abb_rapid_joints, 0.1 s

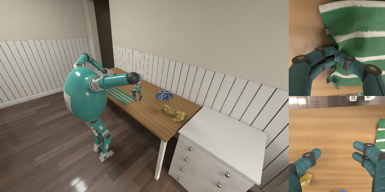R joints 113 92 -116 124 100 -66 -43, 353 -334 965, 0 0 -100, 0 100 0, 60, tips 0 -39 146, 12 38 147, -12 37 147. L joints 93 80 -121 106 -79 41 -55, 387 356 815, 1 -12 -99, 1 -99 12, 0, tips 0 7 142, 12 -10 145, -12 -9 144. Torso joints 488. Base. Camera -386 -1138 1666, 62 59 -52, 71 -71 5
T_ROB_R: MoveAbsJ [112.9,91.7,-116.1,123.7,99.8,-66.1,-43.4], vmax, fine, tool0;
T_ROB_R: g_MoveTo 59.5;
T_ROB_R: Set_thumb [0.0,-39.1,145.6];
T_ROB_R: Set_index [11.5,37.9,146.8];
T_ROB_R: Set_middle [-11.5,37.2,146.9];
T_ROB_L: MoveAbsJ [92.8,79.7,-121.2,106.2,-79.4,40.9,-55.1], vmax, fine, tool0;
T_ROB_L: g_MoveTo 0.0;
T_ROB_L: Set_thumb [0.0,6.6,141.6];
T_ROB_L: Set_index [11.5,-9.8,144.6];
T_ROB_L: Set_middle [-11.5,-9.5,144.5];
Set_torso [487.7];
Set_base [0.0,0.0,0.0];

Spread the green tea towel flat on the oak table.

T_ROB_R: MoveAbsJ [113.0,91.8,-116.0,123.7,99.9,-66.2,-43.4], vmax, fine, tool0;
T_ROB_R: g_MoveTo 60.3;
T_ROB_R: Set_thumb [0.0,-39.6,145.6];
T_ROB_R: Set_index [11.5,38.3,146.9];
T_ROB_R: Set_middle [-11.5,37.6,146.9];
T_ROB_L: MoveAbsJ [92.7,79.5,-121.2,106.2,-79.3,40.7,-55.0], vmax, fine, tool0;
T_ROB_L: Set_thumb [0.0,2.0,140.5];
T_ROB_L: Set_index [11.5,-3.0,143.0];
T_ROB_L: Set_middle [-11.5,-3.7,142.7];
Set_base [0.0,0.1,0.0];
